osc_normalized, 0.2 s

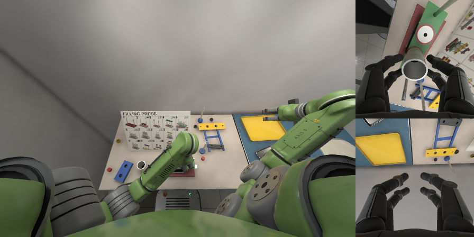R 440 -461 1196, 50 0 -87, 0 100 0, 24, tips 18 -20 147, 18 20 147, -18 20 146, -18 -20 147. L 278 -33 996, 0 1 -100, 91 41 1, 48, tips 18 32 146, 18 -32 146, -18 -32 146, -18 32 146. Base. Camera 103 -2 1672, 56 0 -83, -1 -100 0

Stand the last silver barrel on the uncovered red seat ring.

[0.000, 0.000, 0.000, 0.000, 0.000, 0.000, 0.61, 0.000, 0.000, 0.000, 0.000, 0.000, 0.000, 0.000, 0.000, 0.000, 0.000, 0.000, 0.000, 0.000, 0.000, 0.039, 0.000, 0.000, 0.000, 0.23, 0.000, 0.000, 0.000, 0.000, 0.000, 0.000, 0.000, 0.000, 0.000, 0.000, 0.000, 0.000, 0.000, 0.000, 0.000]
